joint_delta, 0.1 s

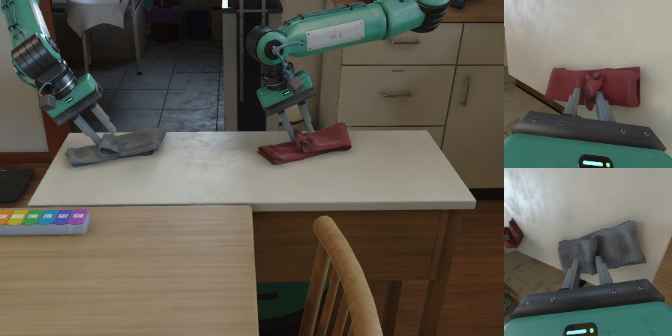R joints 24 56 -41 90 90 -74 6, 509 -344 846, -8 52 -85, 12 -84 -53, 30. L joints 56 17 -86 90 53 -105 81, 509 81 847, -5 37 -93, 13 -92 -37, 30. Torso joints 752. Base. Camera 1650 -73 1377, -88 4 -48, 4 100 1

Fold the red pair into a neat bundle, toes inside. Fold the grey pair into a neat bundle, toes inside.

R514516490549461492557500 L517531500546527517518500 T501 B500500500
